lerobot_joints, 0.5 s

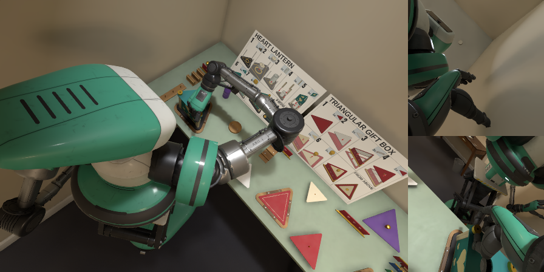R joints 104 53 -103 110 128 -90 -104, 346 -158 132, -1 1 -100, -92 38 2, 5, tips 11 33 107, 24 62 109, 6 45 71, -10 42 63, -22 40 57. L joints -54 14 1 132 20 87 -73, 223 304 240, 53 65 54, 3 62 -78, 96, tips 15 12 123, 21 -106 124, 4 -106 125, -13 -107 122, -28 -104 102. Torso joints 240. Base. Camera -99 -195 945, 40 0 -92, 22 -97 10
{"right_j1.pos": 104.0, "right_j2.pos": 53.1, "right_j3.pos": -103.0, "right_j4.pos": 109.7, "right_j5.pos": 128.1, "right_j6.pos": -90.2, "right_j7.pos": -104.4, "right_grip.pos": 5, "right_thumb_x.pos": 11.2, "right_thumb_y.pos": 33.3, "right_thumb_z.pos": 107.0, "right_index_x.pos": 24.1, "right_index_y.pos": 61.7, "right_index_z.pos": 108.8, "right_middle_x.pos": 6.3, "right_middle_y.pos": 44.7, "right_middle_z.pos": 71.1, "right_ring_x.pos": -9.8, "right_ring_y.pos": 41.8, "right_ring_z.pos": 63.2, "right_little_x.pos": -21.8, "right_little_y.pos": 40.2, "right_little_z.pos": 57.4, "left_j1.pos": -53.8, "left_j2.pos": 13.8, "left_j3.pos": 1.1, "left_j4.pos": 132.2, "left_j5.pos": 20.0, "left_j6.pos": 86.8, "left_j7.pos": -73.1, "left_grip.pos": 100, "left_thumb_x.pos": 15.1, "left_thumb_y.pos": 12.0, "left_thumb_z.pos": 123.1, "left_index_x.pos": 21.1, "left_index_y.pos": -105.7, "left_index_z.pos": 124.2, "left_middle_x.pos": 4.0, "left_middle_y.pos": -106.3, "left_middle_z.pos": 125.3, "left_ring_x.pos": -12.5, "left_ring_y.pos": -106.9, "left_ring_z.pos": 121.6, "left_little_x.pos": -28.1, "left_little_y.pos": -104.4, "left_little_z.pos": 102.2, "t1.pos": 239.8, "forward.pos": 0.0, "left.pos": 0.0, "turn_left.pos": 0.0}

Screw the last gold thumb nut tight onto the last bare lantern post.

{"right_j1.pos": 103.9, "right_j2.pos": 53.2, "right_j3.pos": -103.0, "right_j4.pos": 109.8, "right_j5.pos": 128.1, "right_j6.pos": -90.1, "right_j7.pos": -104.4, "right_grip.pos": 6, "right_thumb_x.pos": 20.1, "right_thumb_y.pos": 29.5, "right_thumb_z.pos": 106.4, "right_index_x.pos": 18.0, "right_index_y.pos": 64.0, "right_index_z.pos": 108.2, "right_middle_x.pos": 6.3, "right_middle_y.pos": 44.7, "right_middle_z.pos": 70.3, "right_ring_x.pos": -9.8, "right_ring_y.pos": 41.7, "right_ring_z.pos": 63.2, "right_little_x.pos": -21.5, "right_little_y.pos": 40.2, "right_little_z.pos": 57.5, "left_j1.pos": -53.8, "left_j2.pos": 13.8, "left_j3.pos": 1.1, "left_j4.pos": 132.2, "left_j5.pos": 20.0, "left_j6.pos": 86.7, "left_j7.pos": -73.1, "left_grip.pos": 100, "left_thumb_x.pos": 15.1, "left_thumb_y.pos": 12.0, "left_thumb_z.pos": 123.1, "left_index_x.pos": 21.1, "left_index_y.pos": -105.7, "left_index_z.pos": 124.2, "left_middle_x.pos": 4.0, "left_middle_y.pos": -106.2, "left_middle_z.pos": 125.3, "left_ring_x.pos": -12.5, "left_ring_y.pos": -106.9, "left_ring_z.pos": 121.5, "left_little_x.pos": -28.1, "left_little_y.pos": -104.4, "left_little_z.pos": 102.2, "t1.pos": 239.7, "forward.pos": -0.1, "left.pos": 0.1, "turn_left.pos": 0.0}
